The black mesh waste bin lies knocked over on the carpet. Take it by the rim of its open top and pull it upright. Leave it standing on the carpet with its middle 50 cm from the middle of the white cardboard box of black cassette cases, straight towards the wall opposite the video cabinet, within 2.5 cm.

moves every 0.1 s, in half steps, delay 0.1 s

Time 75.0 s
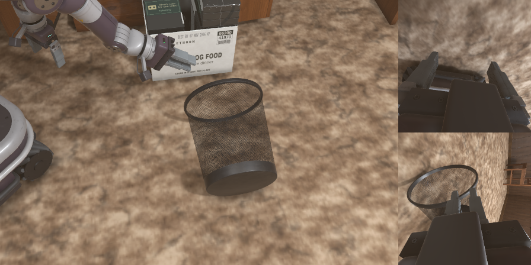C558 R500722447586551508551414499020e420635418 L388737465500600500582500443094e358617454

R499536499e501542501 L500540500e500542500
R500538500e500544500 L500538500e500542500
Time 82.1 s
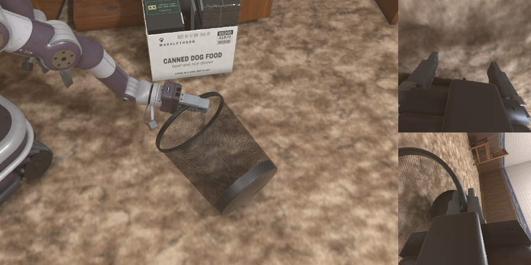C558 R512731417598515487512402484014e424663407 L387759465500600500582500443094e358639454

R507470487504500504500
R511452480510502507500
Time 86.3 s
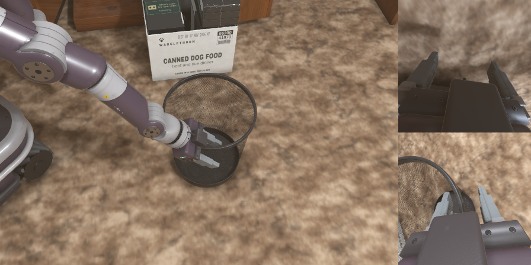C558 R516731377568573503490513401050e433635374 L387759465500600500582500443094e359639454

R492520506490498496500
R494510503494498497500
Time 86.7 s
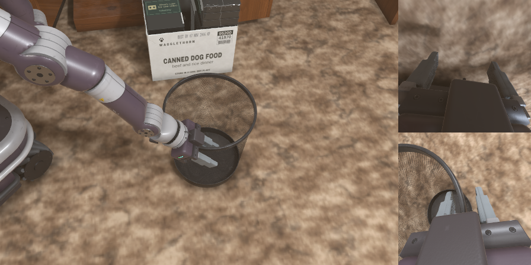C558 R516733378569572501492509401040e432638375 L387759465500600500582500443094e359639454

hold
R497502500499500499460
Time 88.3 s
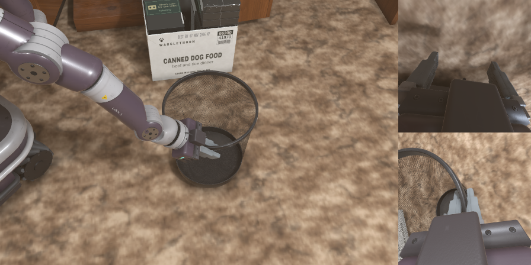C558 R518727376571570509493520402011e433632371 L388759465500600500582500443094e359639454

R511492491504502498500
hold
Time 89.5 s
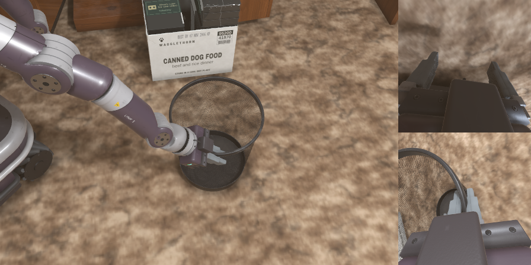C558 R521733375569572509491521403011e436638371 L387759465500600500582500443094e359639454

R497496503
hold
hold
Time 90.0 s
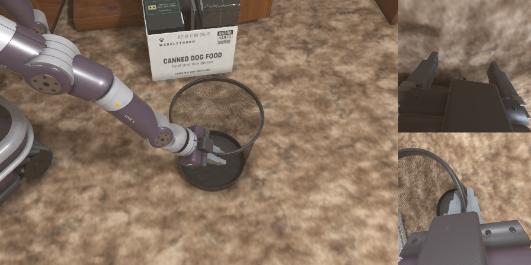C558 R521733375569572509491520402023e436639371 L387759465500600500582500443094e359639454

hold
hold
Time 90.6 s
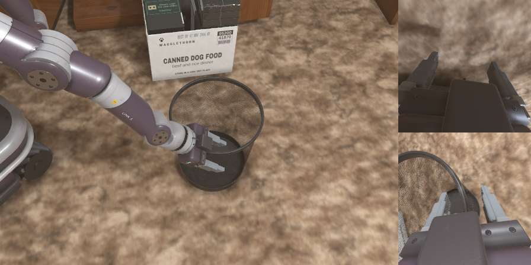C558 R520727375569572509491521403060e435632371 L387759465500600500582500443094e359639454

R480406498
R480402498
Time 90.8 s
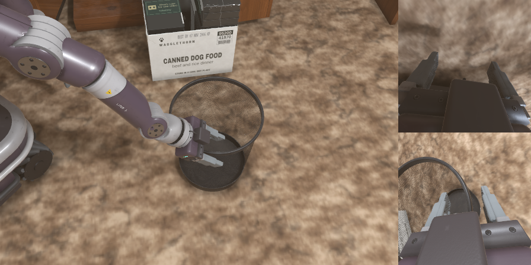C558 R518718375569572509491521403060e433622371 L387759465500600500582500443094e359639454

R480408498
R482418499
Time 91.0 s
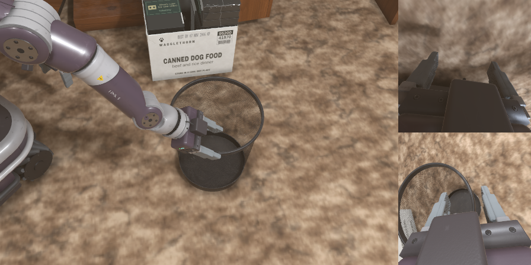C558 R516708375569572509491521403060e431613371 L387759465500600500582500443094e359639454

R486444498
R493472499
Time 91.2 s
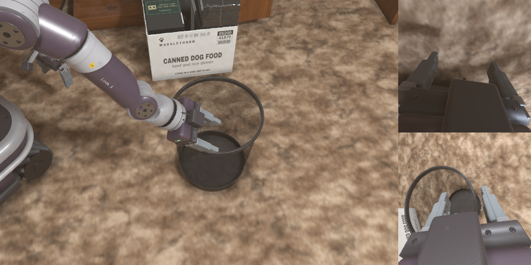C558 R514701375569572509491521403060e430607371 L387759465500600500582500443094e359639454

hold
hold
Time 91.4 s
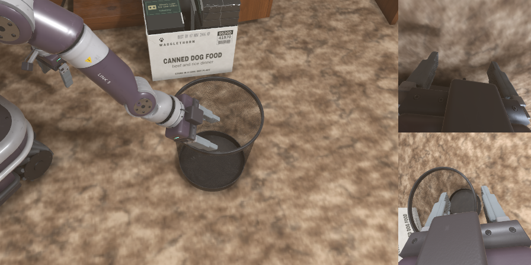C558 R514701375569572509491521403060e430606371 L387759465500600500582500443094e359639454

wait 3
R500500500
hold
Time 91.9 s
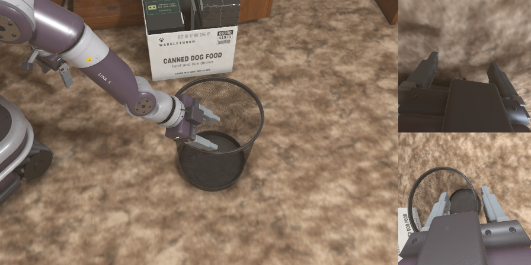C558 R514701375569572509491521403060e430606371 L387759465500600500582500443094e359639454

hold
R497496500
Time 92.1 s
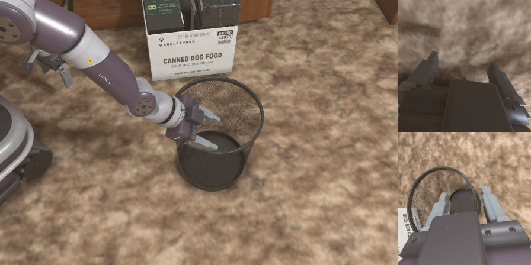C558 R514701375569572509491521403060e430606371 L387759465500600500582500443094e359639454

hold
hold
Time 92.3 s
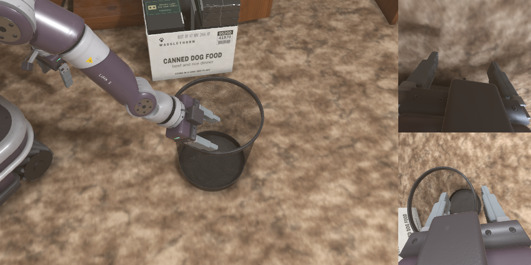C558 R514701375569572509491521403060e430606371 L387759465500600500582500443094e359639454

hold
hold
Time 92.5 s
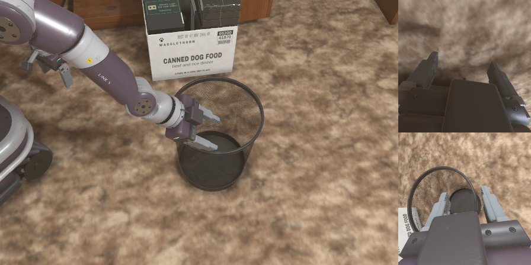C558 R514701375569572509491521403060e430606371 L387759465500600500582500443094e359639454

hold
hold
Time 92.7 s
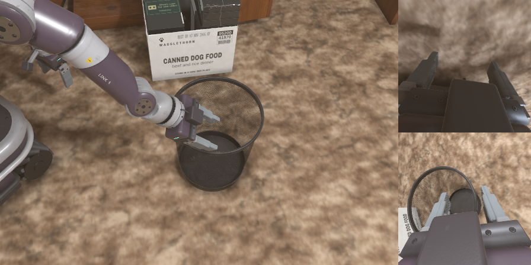C558 R514701375569572509491521403060e430606371 L387759465500600500582500443094e359639454

hold
hold
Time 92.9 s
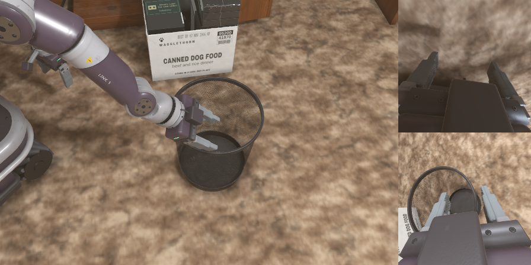C558 R514701375569572509491521403060e430606371 L387759465500600500582500443094e359639454

hold
hold
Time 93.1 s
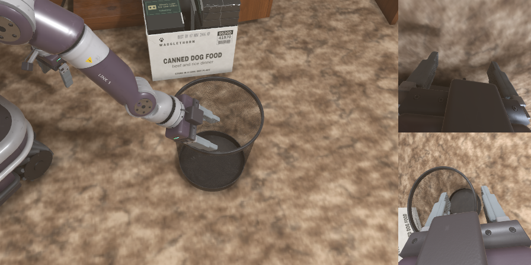C558 R514701375569572509491521403060e430606371 L387759465500600500582500443094e359639454

done
